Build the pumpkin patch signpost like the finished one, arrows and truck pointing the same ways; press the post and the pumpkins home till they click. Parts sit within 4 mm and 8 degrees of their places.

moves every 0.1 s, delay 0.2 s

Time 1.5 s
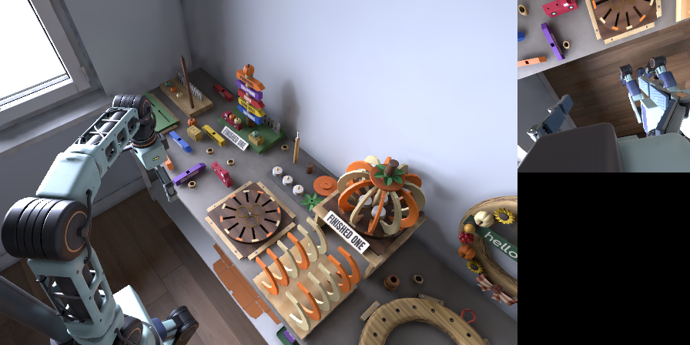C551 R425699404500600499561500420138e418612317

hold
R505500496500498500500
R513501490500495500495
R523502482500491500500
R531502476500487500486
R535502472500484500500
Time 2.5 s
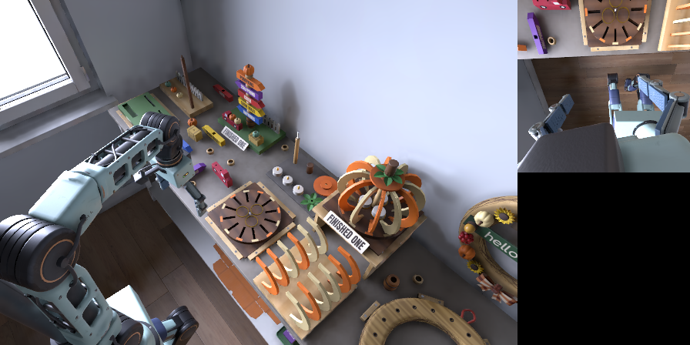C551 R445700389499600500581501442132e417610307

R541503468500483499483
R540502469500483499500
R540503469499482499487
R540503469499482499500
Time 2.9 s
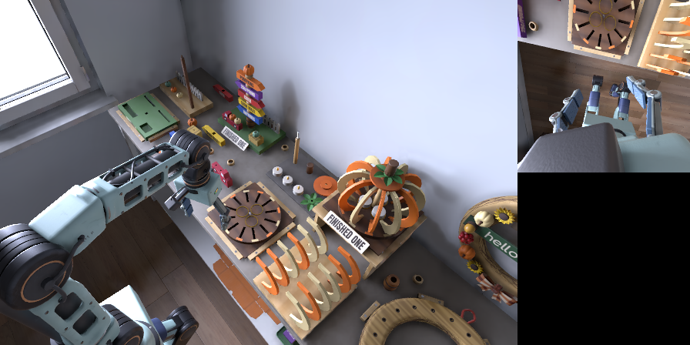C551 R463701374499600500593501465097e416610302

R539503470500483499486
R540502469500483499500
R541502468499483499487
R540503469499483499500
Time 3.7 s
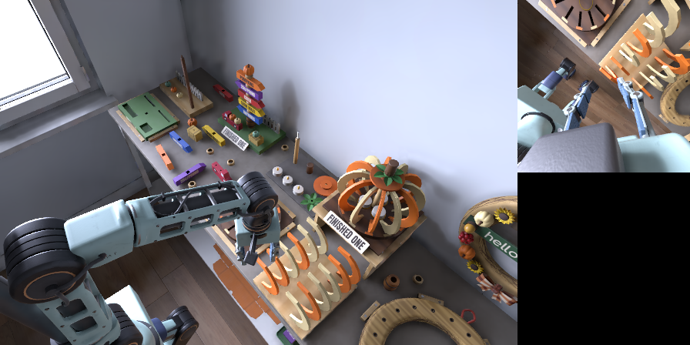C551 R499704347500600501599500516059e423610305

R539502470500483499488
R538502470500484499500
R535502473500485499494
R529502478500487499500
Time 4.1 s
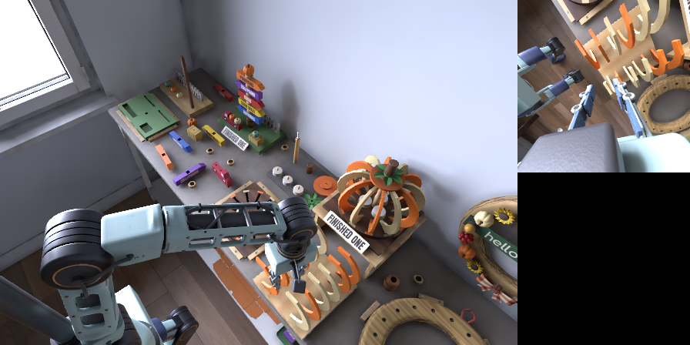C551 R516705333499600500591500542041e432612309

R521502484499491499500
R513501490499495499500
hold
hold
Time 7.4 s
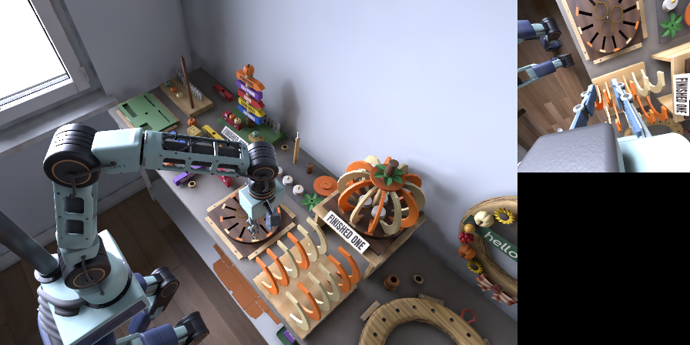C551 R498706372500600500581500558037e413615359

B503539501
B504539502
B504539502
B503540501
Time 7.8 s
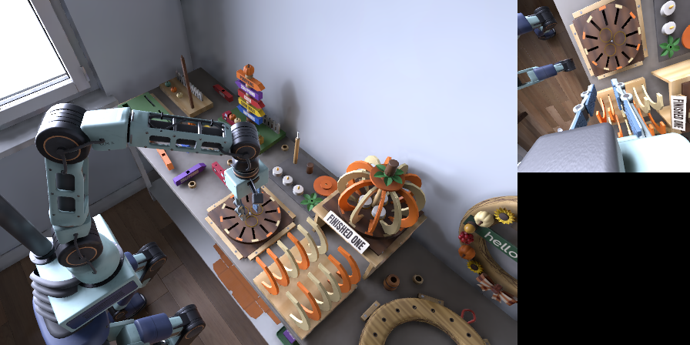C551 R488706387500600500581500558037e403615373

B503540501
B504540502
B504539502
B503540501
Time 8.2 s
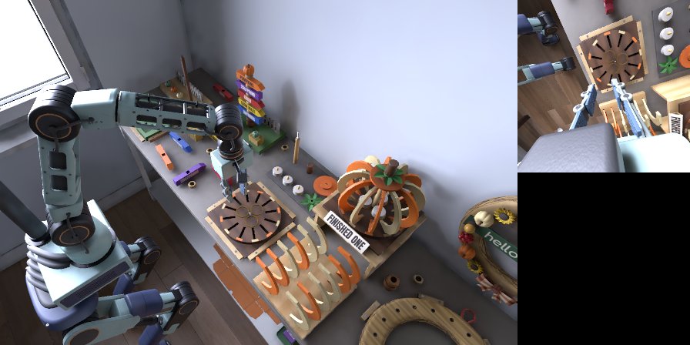C551 R479706402500600500581500559037e393615388

B503539501
B503539502
B504540502
B504539501
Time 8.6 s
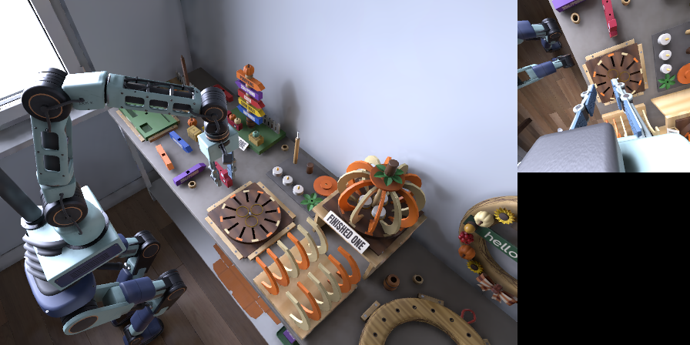C551 R469706417500600500581500559037e383615403

B503538501
B503537501
B503537502
B503535502
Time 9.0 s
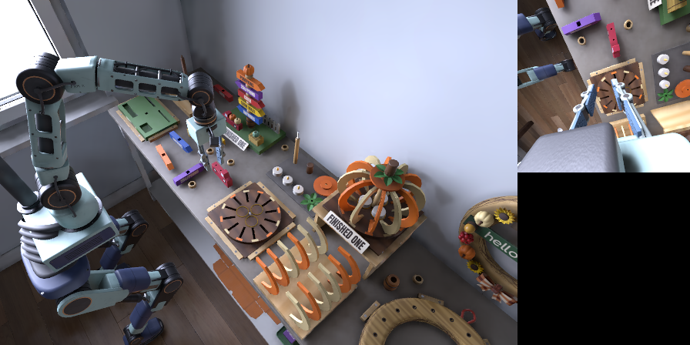C551 R459706432500600500580500559037e374615418

B503535501
B503534501
B503533501
B503531501
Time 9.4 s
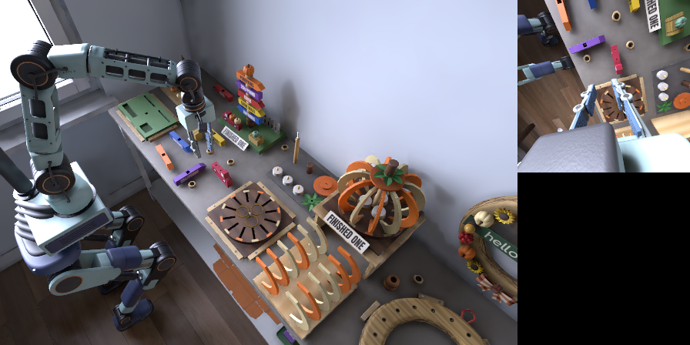C551 R450706446500600500580500560037e365615431

B503530501
B502529501
B502528501
B502526501
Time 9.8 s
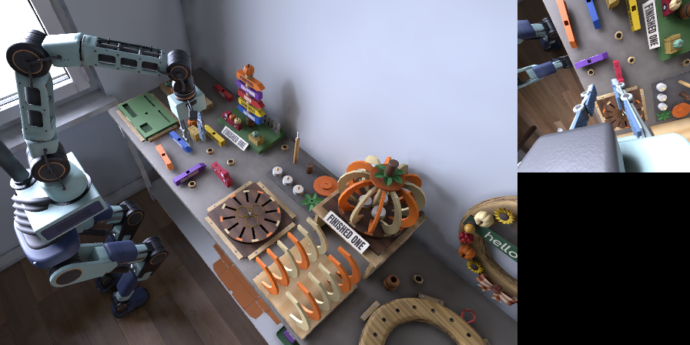C551 R442706458500600500580500560037e357615443

B502525501
B502523501
B502521501
B502520501
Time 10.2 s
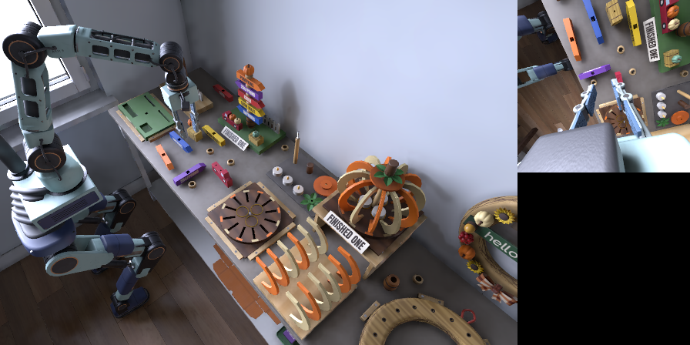C551 R435706468500600500580500560037e350615453

B502518501
B502516500
B501514500
B501513501
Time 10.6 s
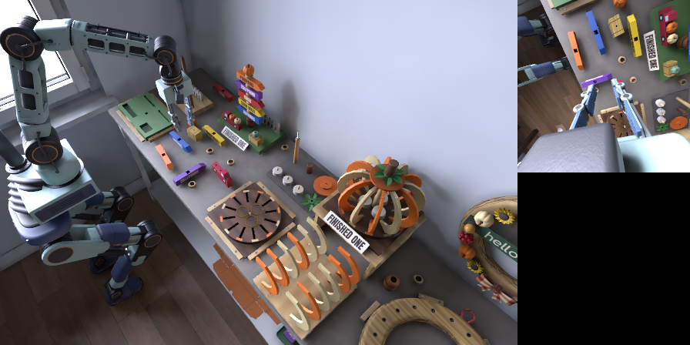C551 R430706476500600500580500561037e345615460

B501511501
B501509500
B500507500
B500505500
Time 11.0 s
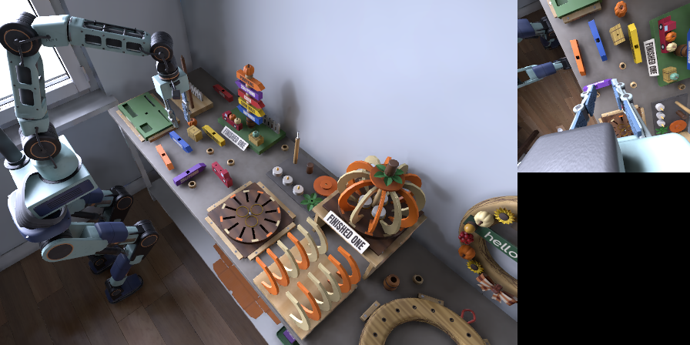C551 R426706481500600500579500561037e342615465

B500503500
hold
hold
hold
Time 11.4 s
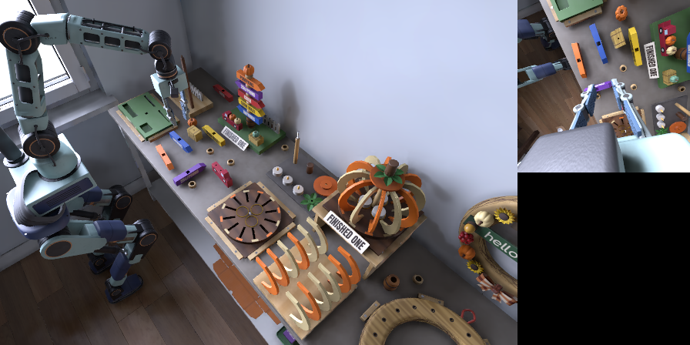C551 R425706483500600500579500561037e340615467

R506507496
R514514491
R522522486
R528528482
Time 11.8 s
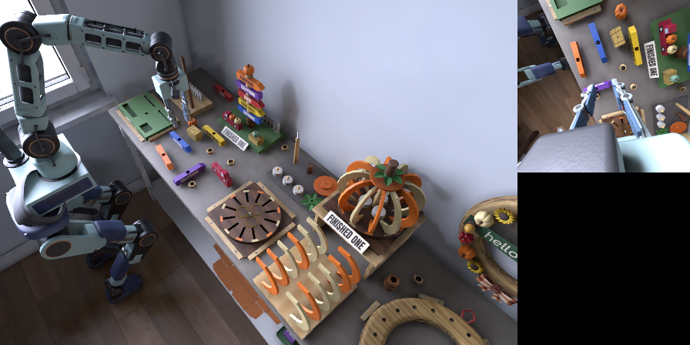C551 R427708482500600500580500561037e341616467

R531532480
R532533478
R532532478
R532532479
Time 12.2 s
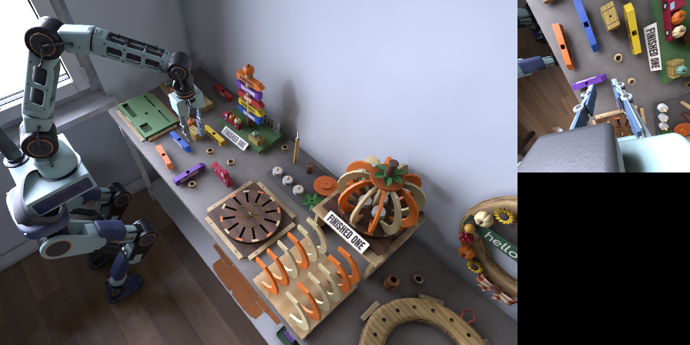C551 R439720474499600500579501561037e354621470

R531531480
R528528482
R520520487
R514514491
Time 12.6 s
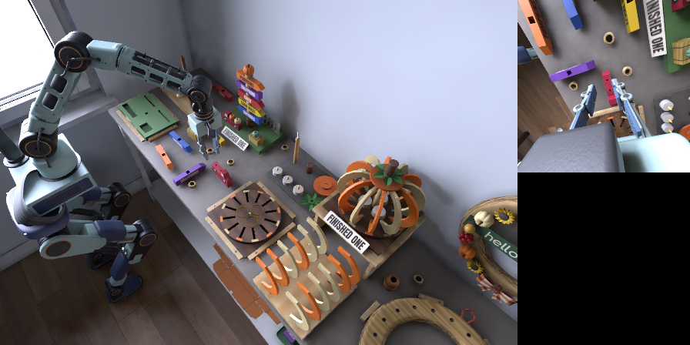C551 R453734464499600500579501561037e369631469

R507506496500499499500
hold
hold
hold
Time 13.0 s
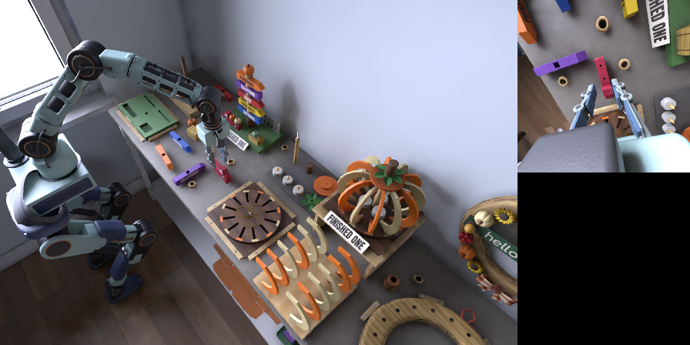C551 R458740461499600500579500561037e376637467

hold
R501510501
R501519501
R501524501
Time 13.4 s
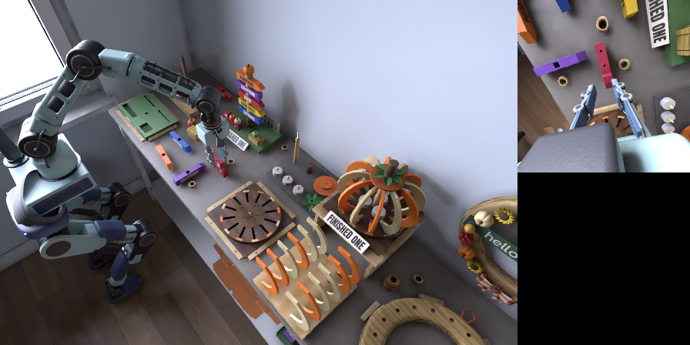C551 R458740461500600500579500561037e376637467

R499527500
R497532498
R494533495e509512506
R498520499
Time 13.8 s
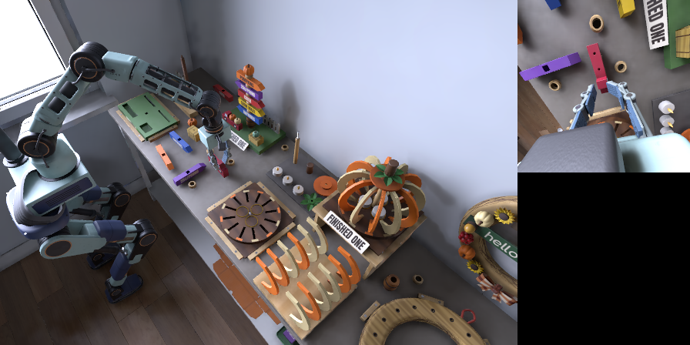C551 R459746462502600501579497561035e378639467

R499509500499500501490
R500507500500500500490
R500505500500500500490
hold
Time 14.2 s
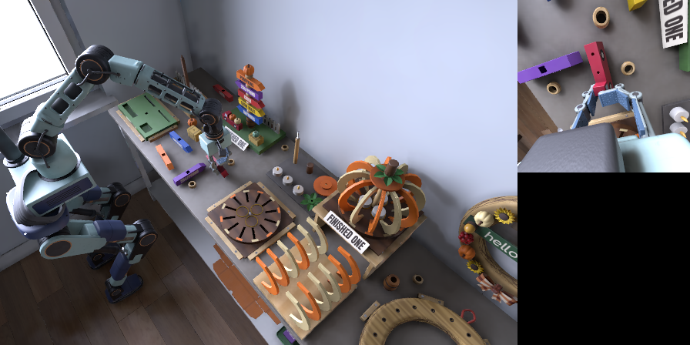C551 R458752461500600500579500562030e380641469

hold
hold
hold
hold
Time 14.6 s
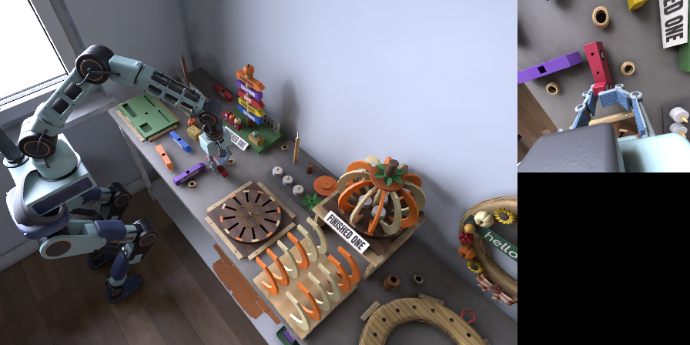C551 R458752461500600500579500562029e380641469

hold
hold
hold
hold
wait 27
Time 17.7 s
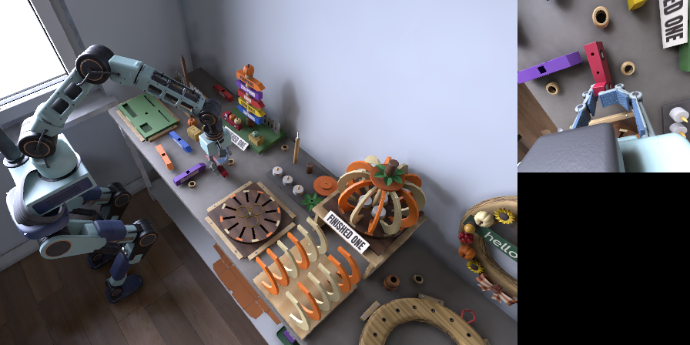C551 R458752461500600500579500562029e380641469

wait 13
R500498500
R500491500
R499485500500500500490
R500482500
R500482500
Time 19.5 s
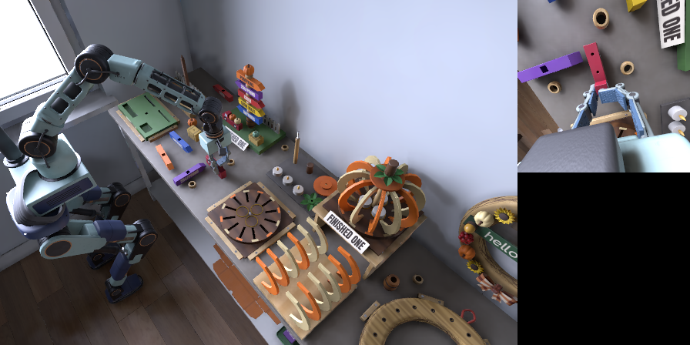C551 R458750461500600500579500562028e379641469

R500486500500500500493
hold
hold
hold
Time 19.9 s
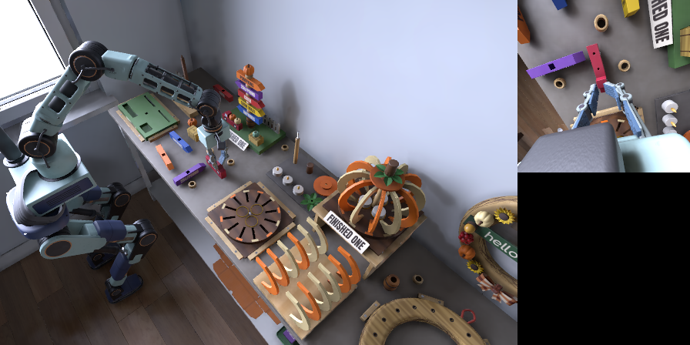C551 R458743462501600500579499562027e377638468

R499493502500500500505
R497487506500500500503
R492490515
R488498524
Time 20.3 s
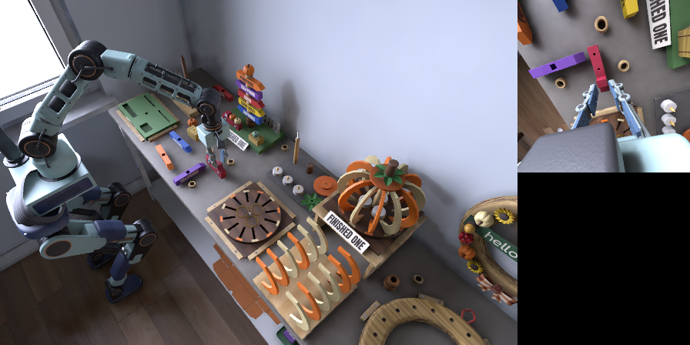C551 R458741462501600500579500562033e376637468

R488500524500500501504
R491500518
R496500510
hold
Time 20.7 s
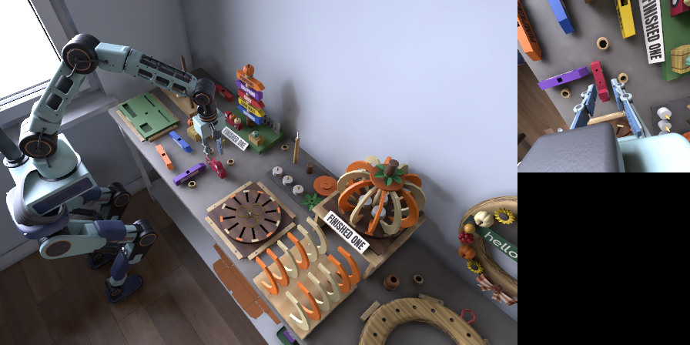C551 R453739471500600500579500562037e372634471

hold
hold
hold
R499508494
